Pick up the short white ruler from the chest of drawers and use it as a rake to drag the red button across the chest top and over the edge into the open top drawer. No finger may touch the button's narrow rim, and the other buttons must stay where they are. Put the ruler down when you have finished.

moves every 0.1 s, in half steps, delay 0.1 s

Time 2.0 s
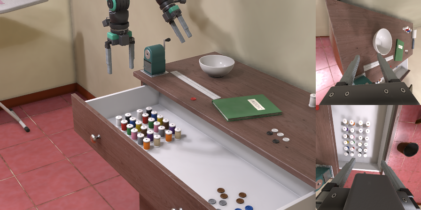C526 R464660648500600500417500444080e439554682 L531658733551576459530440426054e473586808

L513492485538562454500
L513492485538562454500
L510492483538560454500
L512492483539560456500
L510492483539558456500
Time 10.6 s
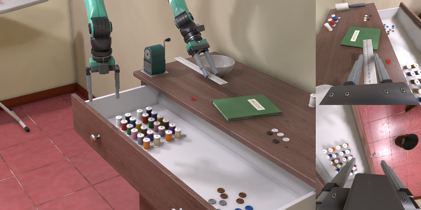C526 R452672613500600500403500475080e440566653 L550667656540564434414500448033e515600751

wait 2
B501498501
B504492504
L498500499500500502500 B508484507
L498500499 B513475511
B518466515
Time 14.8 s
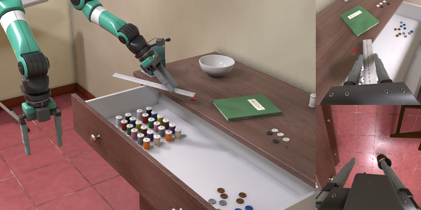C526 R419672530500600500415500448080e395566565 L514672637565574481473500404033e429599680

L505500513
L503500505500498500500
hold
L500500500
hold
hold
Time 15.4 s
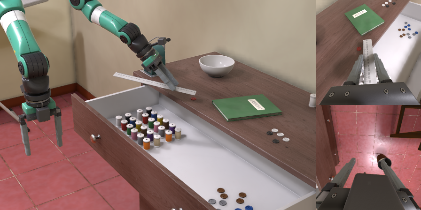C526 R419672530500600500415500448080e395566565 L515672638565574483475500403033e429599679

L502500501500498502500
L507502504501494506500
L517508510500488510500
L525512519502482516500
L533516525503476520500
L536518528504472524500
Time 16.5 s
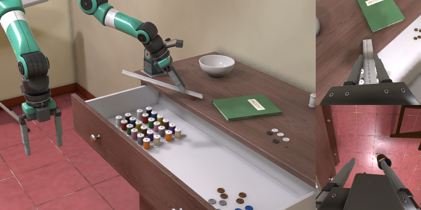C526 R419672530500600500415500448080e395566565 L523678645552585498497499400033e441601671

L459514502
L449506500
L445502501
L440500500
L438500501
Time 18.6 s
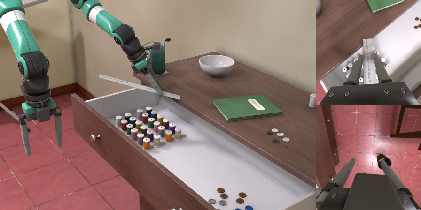C526 R419672530500600500415500448080e395566565 L503678647552585499499500400033e429599681

L605480544502494489500
L624488554501494487500
L634494558503492487500
L636496559503492487500
L636500561501492487500
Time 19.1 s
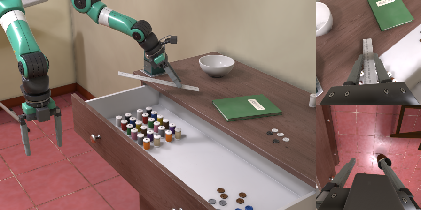C526 R419672530500600500415500448080e395566565 L525675656558581502503500400033e438601671

L636502559501492487500
L634504560501492487500
L624512552501492487500
L606524546502492489500
L572540532
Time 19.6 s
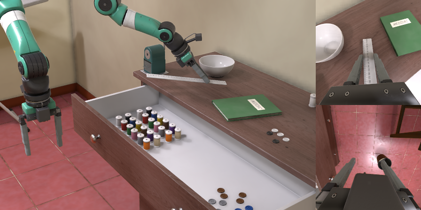C526 R419672530500600500415500448080e395566565 L551676667565576505508500400033e460599668

L539550517
L514548505
L501536498500500500517
L499522496
L497514497
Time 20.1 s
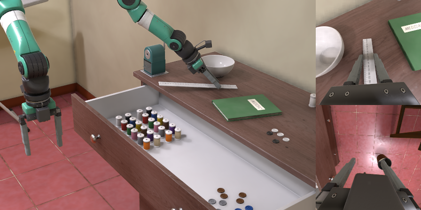C526 R419672530500600500415500448080e395566565 L558684671567574507510500401035e475594668

hold
hold
hold
hold
hold
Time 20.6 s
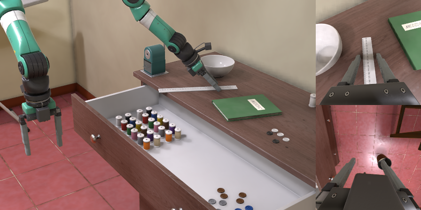C526 R419672530500600500415500448080e395566565 L558686670567574506510500400050e477593668

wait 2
L500494502
L498484500
L492464500501500498500
L481446496501500496500
L464428494500502492500
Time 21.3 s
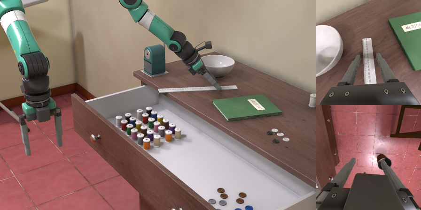C526 R419672530500600500415500448080e395566565 L558683670567574507510500401050e469597668

L451418493501502487500
L445418493501500485500
L449426494501500487500
L462442497502500489500
L475460500
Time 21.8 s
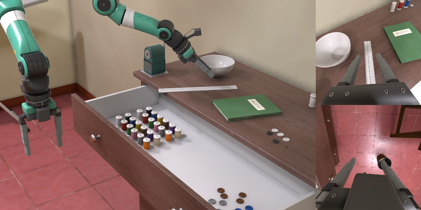C526 R419672530500600500415500448080e395566565 L549668669572569507510500400050e447601669

L485478499501500496500
hold
hold
hold
hold
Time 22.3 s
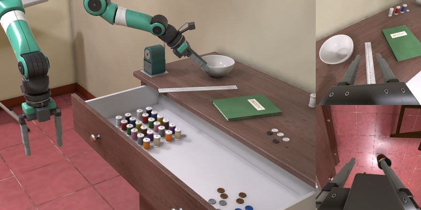C526 R419672530500600500415500448080e395566565 L546664669574567507510500400050e443601670

hold
hold
hold
hold
hold
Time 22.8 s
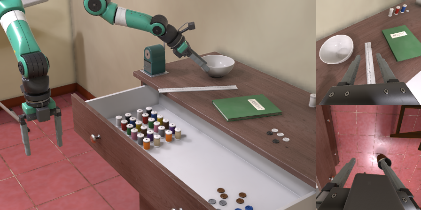C526 R419672530500600500415500448080e395566565 L546664669574567507510500400050e443601670

hold
hold
hold
hold
hold
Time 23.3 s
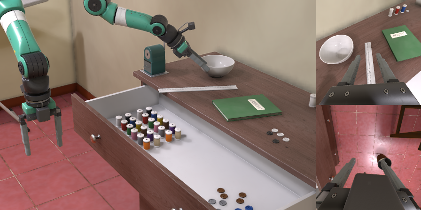C526 R419672530500600500415500448080e395566565 L546664669574567507510500400050e443601670

done
